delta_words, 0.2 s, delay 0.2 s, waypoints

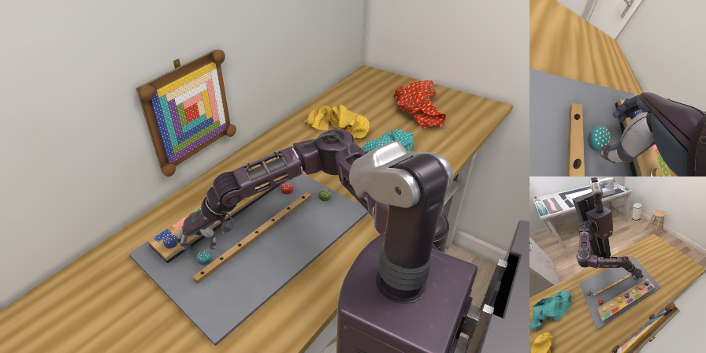R -239 821 746, -1 100 1, -100 -1 -3, 47, tips 13 9 104, 20 69 105, 6 69 105, -8 34 55, -18 33 50. Base. Camera 881, -6 63 78, 100 9 0

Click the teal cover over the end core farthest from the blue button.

R right 5 down 7 near 3 ccw 3 tipright 1 close 1t500499500i500500500m500500500r500500500l500500500 B500500500
